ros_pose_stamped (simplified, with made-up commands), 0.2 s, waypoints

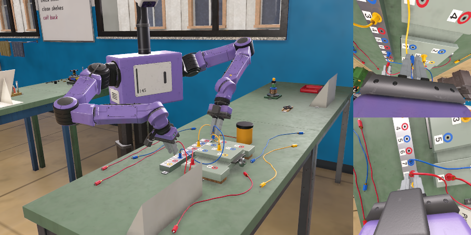R 407 -70 81, -20 44 -88, 92 40 0, 12. L 433 128 122, 20 -44 -88, 92 39 1, 12. Base. Camera 1517 -715 605, -82 49 -29, 52 85 -3
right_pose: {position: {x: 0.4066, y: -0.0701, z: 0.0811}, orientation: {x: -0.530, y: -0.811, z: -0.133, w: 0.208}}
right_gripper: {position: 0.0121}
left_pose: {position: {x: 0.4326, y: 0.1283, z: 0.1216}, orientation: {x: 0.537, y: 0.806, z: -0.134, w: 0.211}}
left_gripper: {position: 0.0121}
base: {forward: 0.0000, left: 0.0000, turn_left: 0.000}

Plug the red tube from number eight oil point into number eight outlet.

right_pose: {position: {x: 0.4058, y: -0.0703, z: 0.0698}, orientation: {x: -0.525, y: -0.810, z: -0.140, w: 0.219}}
right_gripper: {position: 0.0001}
left_pose: {position: {x: 0.4317, y: 0.1285, z: 0.1104}, orientation: {x: 0.524, y: 0.812, z: -0.141, w: 0.214}}
left_gripper: {position: 0.0000}
